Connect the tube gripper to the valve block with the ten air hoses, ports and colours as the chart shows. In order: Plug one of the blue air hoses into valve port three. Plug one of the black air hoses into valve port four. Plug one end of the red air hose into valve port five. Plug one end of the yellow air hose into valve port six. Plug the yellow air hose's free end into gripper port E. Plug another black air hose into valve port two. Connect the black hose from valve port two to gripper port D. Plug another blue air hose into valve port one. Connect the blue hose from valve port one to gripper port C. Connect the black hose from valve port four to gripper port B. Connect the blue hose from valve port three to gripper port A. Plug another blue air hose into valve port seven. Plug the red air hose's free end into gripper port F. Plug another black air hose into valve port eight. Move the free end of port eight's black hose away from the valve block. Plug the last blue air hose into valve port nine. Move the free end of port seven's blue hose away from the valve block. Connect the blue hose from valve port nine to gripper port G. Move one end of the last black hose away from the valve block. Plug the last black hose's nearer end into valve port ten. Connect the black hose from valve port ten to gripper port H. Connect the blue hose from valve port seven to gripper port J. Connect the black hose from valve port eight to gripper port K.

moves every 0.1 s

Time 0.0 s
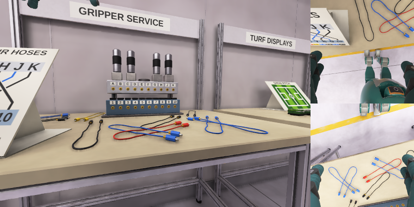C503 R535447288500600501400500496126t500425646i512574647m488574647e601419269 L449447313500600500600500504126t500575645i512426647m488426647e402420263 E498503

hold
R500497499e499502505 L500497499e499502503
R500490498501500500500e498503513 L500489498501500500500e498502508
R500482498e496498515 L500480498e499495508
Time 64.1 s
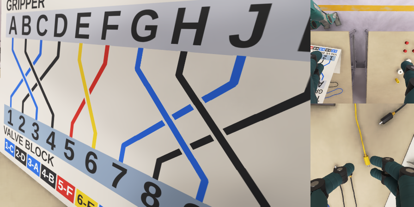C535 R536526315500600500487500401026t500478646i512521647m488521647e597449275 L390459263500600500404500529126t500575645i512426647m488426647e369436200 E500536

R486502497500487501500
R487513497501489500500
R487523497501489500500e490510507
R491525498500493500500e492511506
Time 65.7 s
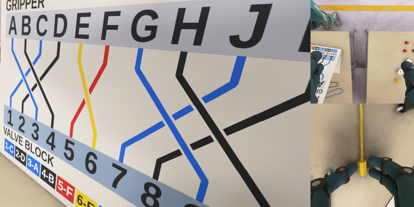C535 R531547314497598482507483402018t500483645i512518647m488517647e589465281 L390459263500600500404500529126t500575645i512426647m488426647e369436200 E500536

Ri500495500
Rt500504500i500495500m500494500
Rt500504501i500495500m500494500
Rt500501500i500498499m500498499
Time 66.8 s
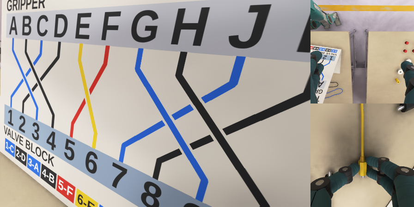C535 R531547314497598482507483402010t500487645i512514646m488514647e588465281 L390459263500600500404500529126t500575645i512426647m488426647e369436200 E500536

R502507497510501500500e510492496
R502510496516501500500
R502509496512500501500
hold
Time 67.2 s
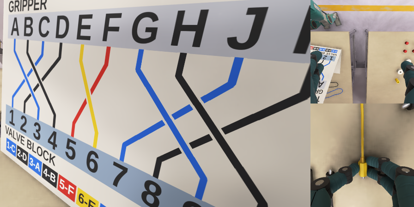C535 R531548314496600500506500400010t500487645i512514646m488514646e593462279 L390460263500600500404500529126t500575645i512426647m488426647e369436201 E500536

R501508499
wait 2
R501506499t500502500i500497500m500496499
R501505499t500508497i500493498m500492497
Rt500514494i500488496m500487495
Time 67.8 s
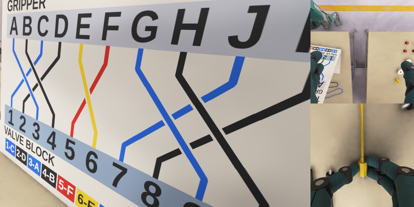C535 R531548313496600500506500400009t500487645i512514646m488514646e593461279 L390460263500600500404500529126t500575645i512426647m488426647e369436201 E500536

Rt500517492i500485495m500485494
R501504499i500486495
hold
Rt500514494i500488496m500488496
Rt500510496i500492497m500491497
Rt500506498i500495498m500494498
Rt500503499i500497499m500496499
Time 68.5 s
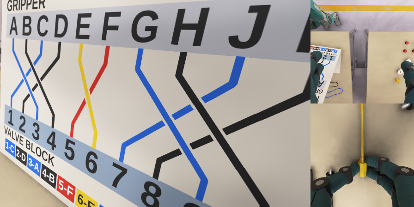C535 R531548313496600500506500400009t500488644i512514646m488513646e594461279 L390459263500600500404500529126t500575645i512426647m488426647e369436200 E500536

R501505500
hold
Rm500496499
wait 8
R500500501
hold
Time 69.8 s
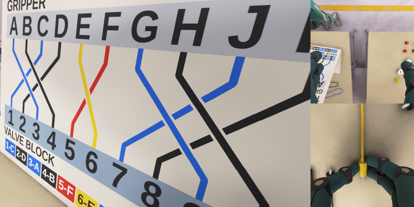C535 R531547313496600499506500400010t500487645i512514646m488513647e593461279 L390459263500600500404500529126t500575645i512426647m488426647e369436201 E500536

R500501500
hold
Rt500505498i500495499m500495498
Rt500502499i500498499m500498499
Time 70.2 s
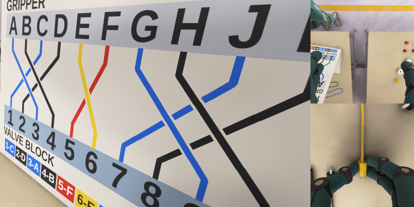C535 R531547313496600500506500400009t500487645i512514646m488513646e593461279 L390459263500600500404500529126t500575645i512426647m488426647e369436200 E500536

Rt500499500i500501500m500501500
Rt500498500i500502500m500502500
Rt500497500i500503500m500503500
Ri500503500m500503500
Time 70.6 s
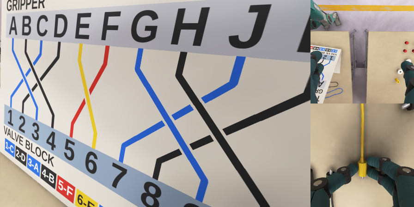C535 R531547313496600499506500400015t500484645i512516646m488516647e593461279 L390459263500600500404500529126t500575645i512426647m488426647e369436200 E500536

Ri500501500
hold
hold
hold
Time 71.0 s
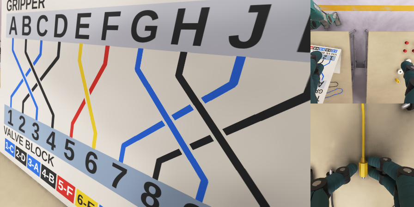C535 R531547313496600500506500400017t500483645i512517646m488517647e593461279 L390459263500600500404500529126t500575645i512426647m488426647e369436200 E500536

Rt500499500m500501500
R500498500
R499495499500500499500t500499500i500501500
R498488499500501498500t500497500i500503500m500503500
R496481499500501497500m500502500
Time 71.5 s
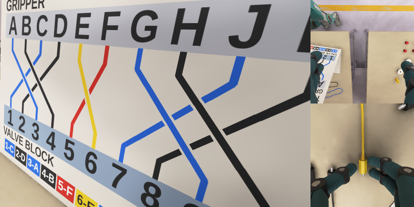C535 R530545313497600500506500400019t500482645i512518646m488519647e593460279 L390459263500600500404500529126t500575645i512426647m488426647e369436200 E500536

R496480500t500496501i500504501m500503500
R497485500500500498500
R499492500
Rt500499500
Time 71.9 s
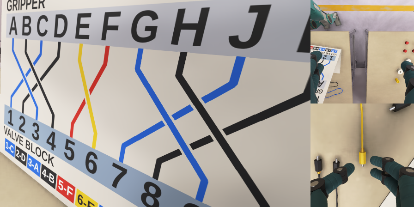C535 R529538313500600500505500400026t500478646i512521647m488521647e592456279 L390459263500600500404500529126t500575645i512426647m488426647e369436200 E500536

Rt500499500
hold
hold
R501503500498500500500
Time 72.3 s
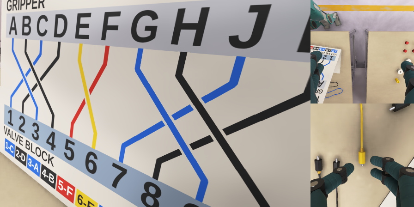C535 R529538313500600500505500400027t500478646i512521647m488521647e592456279 L390459263500600500404500529126t500575645i512426647m488426647e369436200 E500536

R502506501494501501500t500501500i500499500m500499500
R504512502490502502500
R505519502488502503500t500502500i500498500m500498500
R504520501491501502500t500503499i500498499
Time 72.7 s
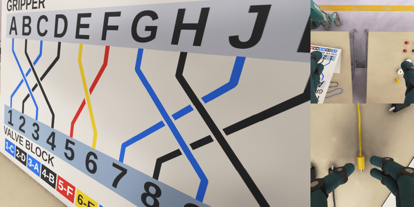C535 R531543313498599487503487401025t500479646i512520647m488520647e590462280 L390459263500600500404500529126t500575645i512426647m488426647e369436200 E500536

R502516501495500501500t500501500i500499500e494510503
R500509501499500500500t500505500i500495500m500495500
Rm500495500
R500504499t500503501i500495500m500495500
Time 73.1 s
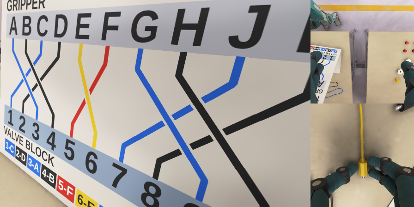C535 R531547314497598483503483401016t500484645i512517647m488517647e589464281 L390459263500600500404500529126t500575645i512426647m488426647e369436200 E500536

Rt500503501i500495500m500495500
Rt500503501i500495500m500495500
Rt500504501i500498500m500495500
Rt500501500i500498499m500498499
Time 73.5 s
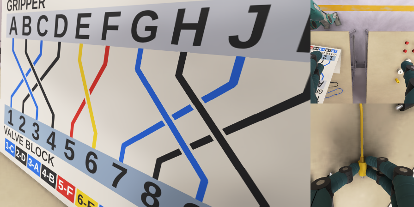C535 R531547314497599483503483401009t500487646i512513647m488513648e589464281 L390459263500600500404500529126t500575645i512426647m488426647e369436200 E500536

hold
Rt500500499
hold
hold
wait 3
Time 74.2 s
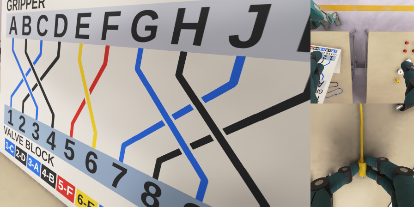C535 R531547314497599483503483401009t500487645i512513647m488513647e589464281 L390459263500600500404500529126t500575645i512426647m488426647e369436200 E500536

R501506497506500500500
R501509496516501500500
R501510495515501500500
hold
